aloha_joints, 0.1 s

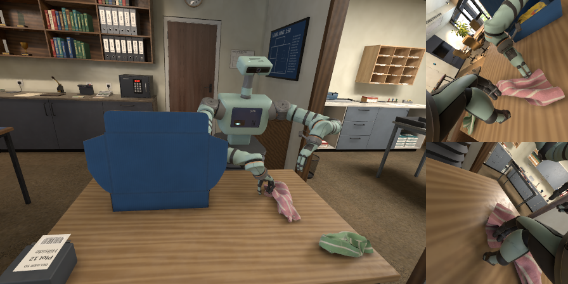R joints 71 28 -57 69 122 -84 -40, 519 1 22, 0 0 -100, -31 95 0, 35, tips 13 16 105, 18 63 106, 3 63 105. L joints 65 64 -45 109 100 -75 27, 525 159 152, 0 0 -100, -65 76 0, 33, tips 12 -16 105, 18 -61 105, 3 -62 105. Torso joints 210. Base. Camera 1302 -373 566, -93 14 -35, 13 99 5
[1.131, 1.114, -0.784, 1.900, 1.746, -1.303, 0.473, 0.41, 0.012, -0.016, 0.105, 0.018, -0.061, 0.105, 0.003, -0.062, 0.105, 1.244, 0.482, -0.994, 1.196, 2.132, -1.474, -0.694, 0.43, 0.013, 0.016, 0.105, 0.018, 0.063, 0.106, 0.003, 0.063, 0.105, 0.210, 0.000, 0.000, 0.000]

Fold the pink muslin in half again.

[1.131, 1.114, -0.784, 1.900, 1.746, -1.303, 0.473, 0.41, 0.012, -0.016, 0.104, 0.018, -0.062, 0.105, 0.004, -0.062, 0.105, 1.241, 0.466, -0.999, 1.193, 2.116, -1.460, -0.691, 0.43, 0.013, 0.016, 0.105, 0.018, 0.063, 0.106, 0.003, 0.062, 0.106, 0.210, 0.000, 0.000, 0.000]
